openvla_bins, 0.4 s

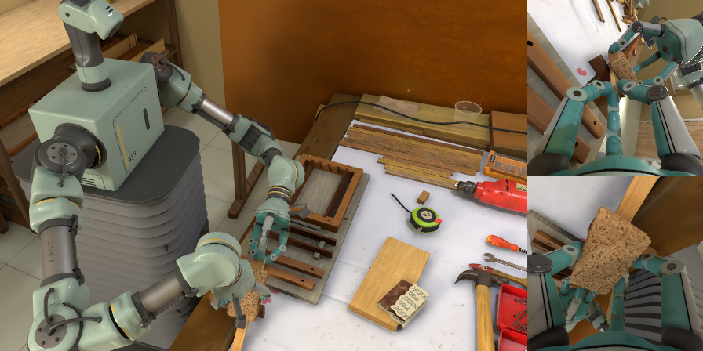R -52 254 991, 13 45 88, -96 -17 23, 56, tips 0 -53 146, 20 19 144, -20 19 143. L -5 191 1048, -27 82 -50, -8 -54 -84, 3, tips 0 12 146, 6 -6 145, -5 -6 145. Base. Camera 911, -1 -76 -65

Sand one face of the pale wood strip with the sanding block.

117 176 104 128 128 128 74 128 128 128 128 128 128 128 128 128 128 128 128 128 128 128 1 128 128 128 129 128 128 127 128 128 128 128 128
